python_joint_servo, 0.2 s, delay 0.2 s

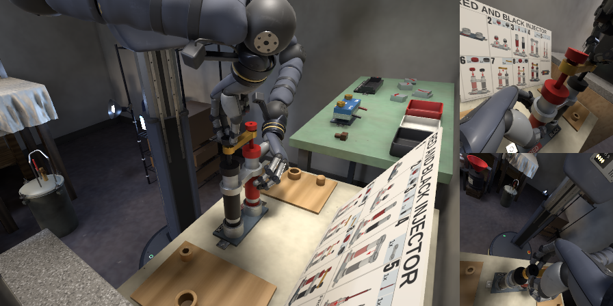R joints 84 10 -101 68 120 -96 -122, 465 -32 258, 0 -1 -100, -100 3 0, 17, tips 13 32 123, 25 65 125, 6 64 125, -10 42 56, -22 42 51. L joints 8 41 -56 102 -8 -13 109, 426 48 106, 7 -82 -57, -100 -8 0, 30, tips 15 -26 124, 24 -70 125, 5 -71 125, -10 -43 56, -22 -42 51. Torso joints 848. Base. Camera 883 -253 475, -78 41 -47, 49 87 -6
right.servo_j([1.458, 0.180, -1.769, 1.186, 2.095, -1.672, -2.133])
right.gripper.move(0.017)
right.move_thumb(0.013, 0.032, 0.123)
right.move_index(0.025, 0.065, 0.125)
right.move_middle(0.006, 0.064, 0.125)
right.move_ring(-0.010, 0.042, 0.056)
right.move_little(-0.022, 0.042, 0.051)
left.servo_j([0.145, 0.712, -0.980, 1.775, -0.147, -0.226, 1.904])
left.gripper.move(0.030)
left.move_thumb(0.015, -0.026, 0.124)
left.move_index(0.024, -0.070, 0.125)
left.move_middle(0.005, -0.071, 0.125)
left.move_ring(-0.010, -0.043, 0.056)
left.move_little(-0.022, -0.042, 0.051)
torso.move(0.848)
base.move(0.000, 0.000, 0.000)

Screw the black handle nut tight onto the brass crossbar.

right.servo_j([1.446, 0.472, -1.753, 1.487, 2.128, -1.136, -1.393])
right.gripper.move(0.002)
right.move_thumb(0.020, 0.060, 0.111)
right.move_index(0.021, 0.048, 0.119)
right.move_middle(0.006, 0.050, 0.119)
right.move_ring(-0.010, 0.043, 0.056)
right.move_little(-0.021, 0.041, 0.052)
left.servo_j([0.146, 0.712, -0.982, 1.769, -0.145, -0.224, 1.905])
left.gripper.move(0.015)
left.move_thumb(0.016, -0.060, 0.110)
left.move_index(0.022, -0.051, 0.119)
left.move_middle(0.005, -0.053, 0.119)
torso.move(0.847)
